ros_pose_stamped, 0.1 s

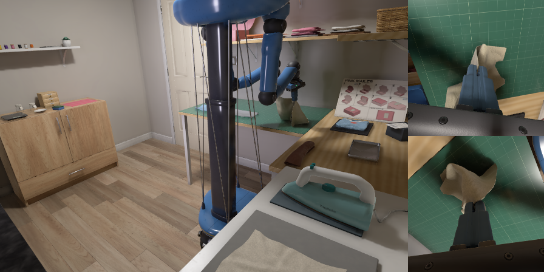R 388 -235 1000, 29 0 -96, -89 38 -27, 2. L 450 -83 1001, 17 -4 -99, 95 -24 17, 2. Base. Camera -1204 -821 1380, 70 62 -36, 65 -76 -6
right_pose: {position: {x: 0.3881, y: -0.2352, z: 1.0000}, orientation: {x: -0.551, y: 0.822, z: -0.081, w: 0.122}}
right_gripper: {position: 0.0020}
left_pose: {position: {x: 0.4503, y: -0.0829, z: 1.0012}, orientation: {x: 0.787, y: 0.611, z: 0.052, w: 0.068}}
left_gripper: {position: 0.0022}
base: {forward: 0.0000, left: 0.0000, turn_left: 0.000}

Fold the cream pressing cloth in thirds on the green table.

right_pose: {position: {x: 0.3882, y: -0.2352, z: 1.0037}, orientation: {x: -0.551, y: 0.821, z: -0.080, w: 0.122}}
right_gripper: {position: 0.0027}
left_pose: {position: {x: 0.4494, y: -0.0829, z: 1.0049}, orientation: {x: 0.787, y: 0.612, z: 0.052, w: 0.067}}
left_gripper: {position: 0.0052}
base: {forward: 0.0001, left: 0.0001, turn_left: 0.000}
